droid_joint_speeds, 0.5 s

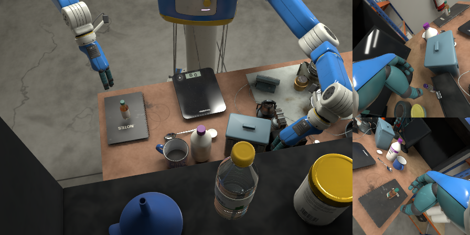R joints 59 99 -54 126 -85 49 -167, 493 -266 202, 0 0 -100, 84 54 0, 49, tips 15 15 124, 21 79 126, 4 79 125. L joints 55 50 -16 62 82 -88 -46, 676 332 176, -1 0 -100, -56 83 0, 56, tips 15 -12 124, 21 -82 125, 4 -82 125. Torso joints 615. Base. Camera 1205 123 1154, -52 -11 -85, -14 99 -5

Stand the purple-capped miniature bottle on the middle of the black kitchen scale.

[0.00, 0.00, 0.00, 0.00, 0.00, 0.00, 0.00, 0.49, 0.000, 0.000, 0.000, 0.000, 0.000, 0.000, 0.000, 0.000, 0.000, -0.01, -0.10, -0.03, -0.21, 0.00, 0.04, -0.28, 0.42, 0.000, 0.000, 0.000, 0.000, 0.000, 0.000, 0.000, 0.000, 0.000, 0.000, 0.000, 0.000, 0.000]
